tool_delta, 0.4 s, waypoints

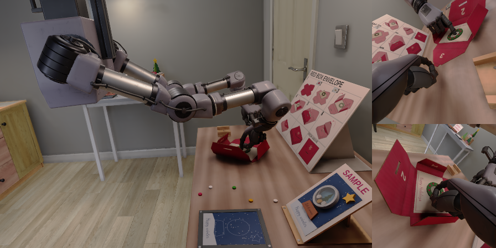R 217 441 869, 0 100 -8, -42 8 90, 0, tips 33 78 95, 27 111 120, 5 40 64, -11 38 58, -27 36 55. L 264 438 1122, 6 100 -6, -37 8 93, 0, tips 33 -78 94, 26 -110 121, 5 -40 64, -11 -37 59, -27 -36 55. Base. Camera 456, -3 33 94, 99 10 0

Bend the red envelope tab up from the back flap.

R505502514506501500501t500500500i499489505m500500500r500500500l500500500 L496498517499500499500t501500500i500500500m500499500r500501501l500500500 B500500500
